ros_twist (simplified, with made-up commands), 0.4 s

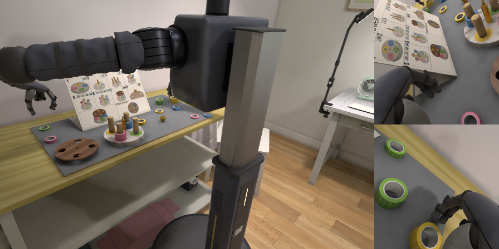R 609 -265 53, 0 0 -100, 100 9 0, 52, tips 15 14 124, 24 81 125, 6 81 125, -10 40 65, -22 39 59. L 530 459 162, 0 0 -100, -26 97 0, 59, tips 15 -10 125, 24 -84 125, 7 -84 126, -10 -40 66, -21 -39 60. Base. Camera -491 569 550, 67 -59 -45, -64 -77 4

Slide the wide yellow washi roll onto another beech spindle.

right_twist: {linear: {x: 0.001, y: -0.001, z: -0.028}, angular: {x: 0.00, y: 0.00, z: 0.00}}
right_gripper: {position: 0.046}
right_thumb: {thumb_x: 0.000, thumb_y: 0.014, thumb_z: 0.000}
right_index: {index_x: 0.000, index_y: -0.012, index_z: 0.000}
right_middle: {middle_x: 0.000, middle_y: -0.013, middle_z: 0.000}
right_ring: {ring_x: -0.001, ring_y: 0.000, ring_z: 0.004}
right_little: {little_x: 0.001, little_y: 0.000, little_z: 0.004}
left_twist: {linear: {x: 0.000, y: 0.000, z: 0.000}, angular: {x: 0.00, y: 0.00, z: 0.00}}
left_gripper: {position: 0.059}
left_thumb: {thumb_x: 0.000, thumb_y: 0.000, thumb_z: 0.000}
left_index: {index_x: 0.000, index_y: 0.000, index_z: 0.000}
left_middle: {middle_x: 0.000, middle_y: 0.000, middle_z: 0.000}
left_ring: {ring_x: 0.000, ring_y: 0.000, ring_z: 0.000}
left_little: {little_x: 0.000, little_y: 0.000, little_z: 0.000}
cmd_vel: {linear: {x: 0.000, y: 0.000}, angular: {z: 0.000}}
